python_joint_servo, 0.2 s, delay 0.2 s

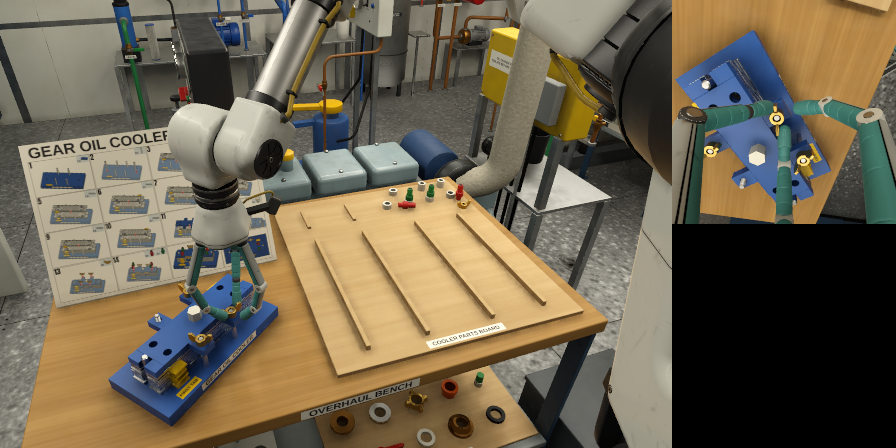R joints -60 130 25 122 85 -45 -35, 464 -314 945, 0 1 -100, -13 99 1, 24, tips 0 -19 200, 15 9 199, -15 9 200. Torso joints 499. Base. Camera 244 213 1483, 9 -82 -56, -99 -12 1
arm.servo_j([-1.051, 2.271, 0.430, 2.122, 1.488, -0.787, -0.610])
arm.gripper.move(0.024)
arm.move_thumb(0.000, -0.019, 0.200)
arm.move_index(0.015, 0.009, 0.199)
arm.move_middle(-0.015, 0.009, 0.200)
torso.move(0.499)
base.move(0.000, 0.000, 0.000)

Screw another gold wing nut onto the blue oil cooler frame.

arm.servo_j([-1.057, 2.301, 0.431, 2.106, 1.502, -0.770, 0.408])
arm.gripper.move(0.022)
arm.move_thumb(0.000, -0.017, 0.200)
arm.move_index(0.015, 0.009, 0.200)
arm.move_middle(-0.016, 0.007, 0.200)
